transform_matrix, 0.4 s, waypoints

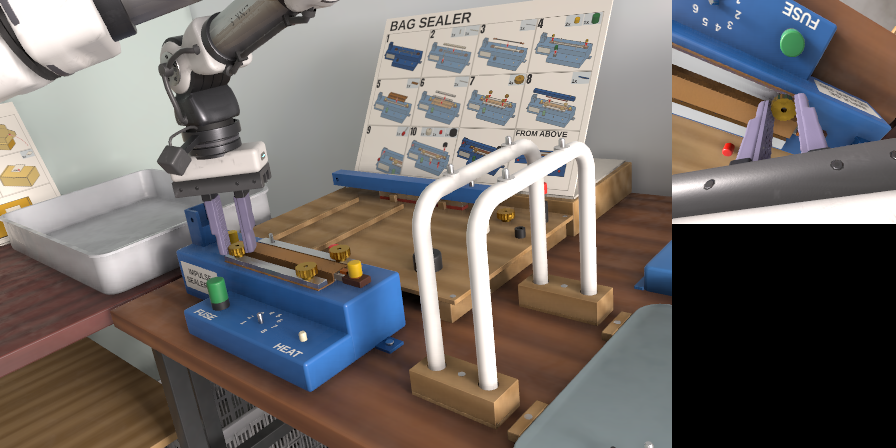R 590 107 64, 0 0 -100, -50 86 0, 23. Base. Camera 113 -473 328, 71 62 -33, 60 -78 -15
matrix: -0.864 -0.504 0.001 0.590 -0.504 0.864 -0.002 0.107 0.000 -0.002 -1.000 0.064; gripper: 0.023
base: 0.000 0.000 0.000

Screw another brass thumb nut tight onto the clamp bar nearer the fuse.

matrix: -0.926 0.379 -0.001 0.590 0.379 0.926 -0.002 0.106 0.000 -0.002 -1.000 0.064; gripper: 0.014
